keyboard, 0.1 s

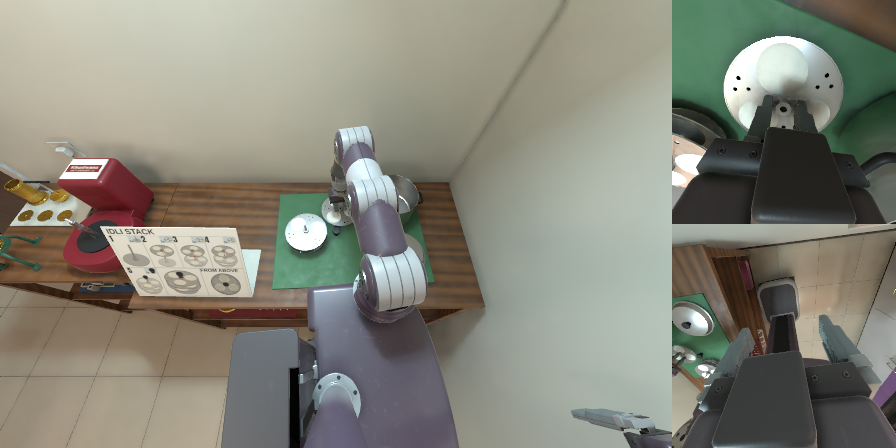R 403 481 -129, 0 100 0, 9 0 -100, 94. L 19 875 577, 0 100 1, 99 0 17, 33. Base. Head 85 60. Camera 915, 0 87 49, 100 0 0

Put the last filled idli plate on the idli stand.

L> x33
